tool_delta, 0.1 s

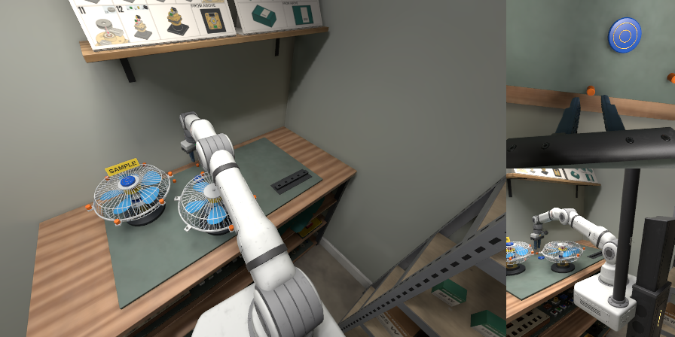R -297 633 784, -8 99 7, -66 0 -75, 30. Base. Camera 707, 0 67 74, 100 0 0

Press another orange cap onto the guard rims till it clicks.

R501501516 B500500500
